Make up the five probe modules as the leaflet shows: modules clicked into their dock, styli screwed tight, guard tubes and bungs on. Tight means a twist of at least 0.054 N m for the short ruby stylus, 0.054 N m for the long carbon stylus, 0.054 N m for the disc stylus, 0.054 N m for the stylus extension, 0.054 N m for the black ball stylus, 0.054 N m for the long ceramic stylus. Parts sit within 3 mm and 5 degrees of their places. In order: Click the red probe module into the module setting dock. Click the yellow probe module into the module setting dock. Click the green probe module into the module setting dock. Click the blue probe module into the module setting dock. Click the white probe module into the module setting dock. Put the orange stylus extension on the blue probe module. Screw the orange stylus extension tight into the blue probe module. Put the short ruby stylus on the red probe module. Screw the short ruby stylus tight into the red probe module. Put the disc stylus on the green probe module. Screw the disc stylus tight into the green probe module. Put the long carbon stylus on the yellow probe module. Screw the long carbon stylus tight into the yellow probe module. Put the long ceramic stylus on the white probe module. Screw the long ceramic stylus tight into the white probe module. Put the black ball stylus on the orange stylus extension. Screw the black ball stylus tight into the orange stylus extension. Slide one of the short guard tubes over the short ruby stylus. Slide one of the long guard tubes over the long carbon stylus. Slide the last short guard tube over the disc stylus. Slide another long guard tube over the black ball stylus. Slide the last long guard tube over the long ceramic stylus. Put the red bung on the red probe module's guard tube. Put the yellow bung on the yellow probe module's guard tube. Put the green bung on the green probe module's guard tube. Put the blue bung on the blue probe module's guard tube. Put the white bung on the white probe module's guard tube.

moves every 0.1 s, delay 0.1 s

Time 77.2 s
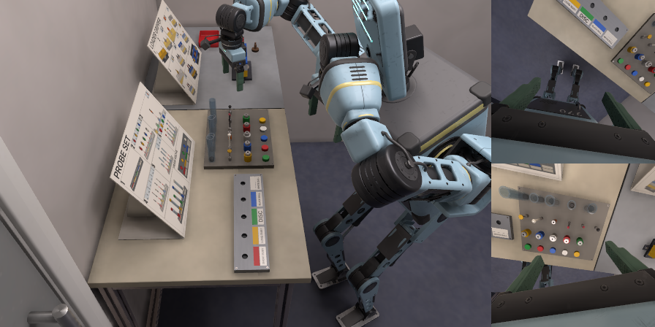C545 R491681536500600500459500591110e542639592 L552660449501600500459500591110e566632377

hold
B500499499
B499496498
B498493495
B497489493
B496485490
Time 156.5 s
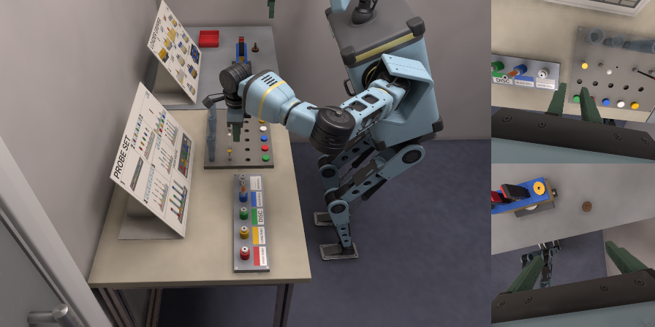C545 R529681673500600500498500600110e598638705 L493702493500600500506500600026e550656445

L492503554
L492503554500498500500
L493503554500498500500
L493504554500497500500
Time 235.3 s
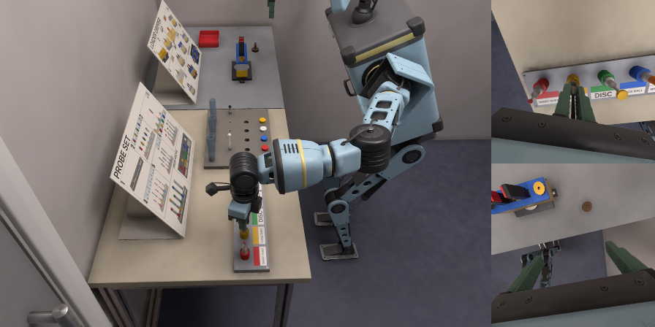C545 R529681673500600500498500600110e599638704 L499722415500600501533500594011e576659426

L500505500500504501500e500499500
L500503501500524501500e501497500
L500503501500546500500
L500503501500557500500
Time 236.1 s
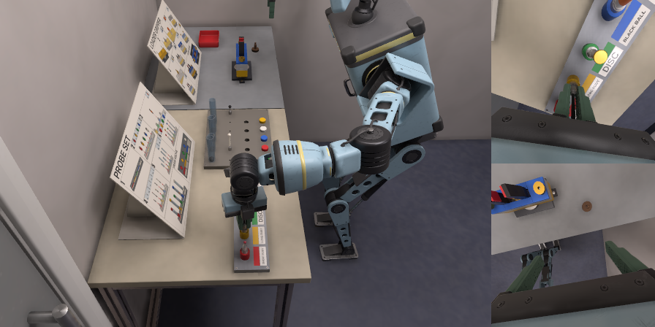C545 R529681673500600500498500600110e599638704 L499722415499600500600501503011e576660426

L500503500500559500500
L500503500500559500500
L501503500500559500500
L501503500500559500500
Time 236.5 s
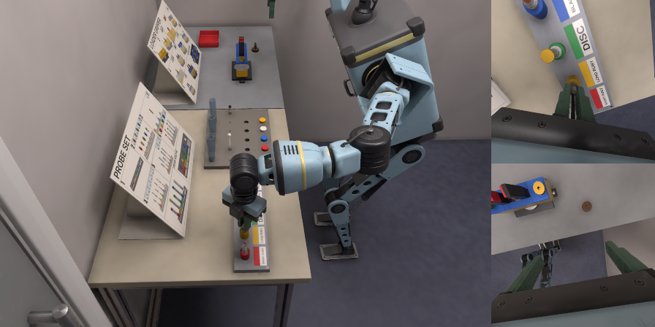C545 R529681673500600500498500600110e599638704 L499722415499600500567500426011e576660426

L500502500500559500500e501501501
L500502500500559500500
L500502499500559500500
L500502499500560500500e501501499
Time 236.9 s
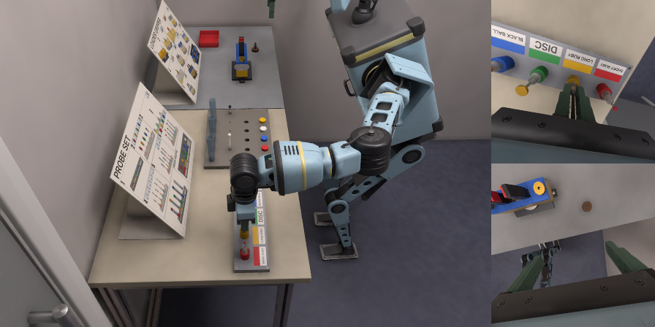C545 R529681673500600500498500600110e599638704 L499722415499600500487500401011e576661426

Re499503501 L500502499500559500500
L500502499500559500500
L500502499500559500500e501501499
L500502499500559500500
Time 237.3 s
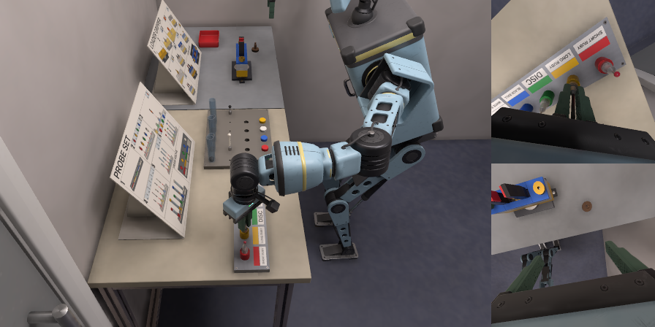C545 R529681673500600500498500600110e598638705 L499722415499600500416499446011e576661425

L499502499500559500500
L499502499500559500500
L499502500500558500500e500499499
L499502500500558500500
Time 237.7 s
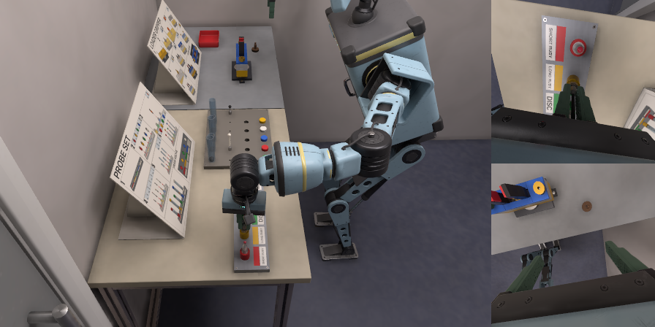C545 R529681673500600500498500600110e598638705 L499723415499600500404499529011e576661425

L499502500500559500500
L499502500500559500500
L499502500500555500500
L500502500500535500500
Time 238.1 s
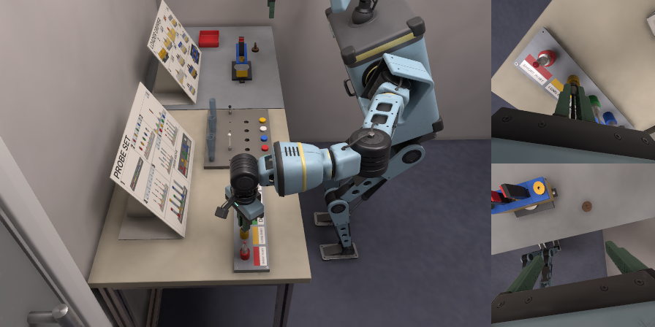C545 R529681673500600500498500600110e598639705 L499723415499600500458500591011e576662425

L500502500500513500500
hold
hold
L500502500500475500514e500497500
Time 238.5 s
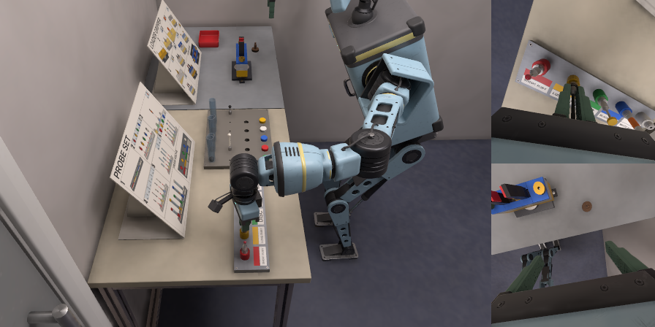C545 R529681673500600500498500600110e598639705 L499723415499600500469500595011e576662425

L500501500501451500507
L500500500501441500500
L501500500500440500500
L501500500500440500500e501498499
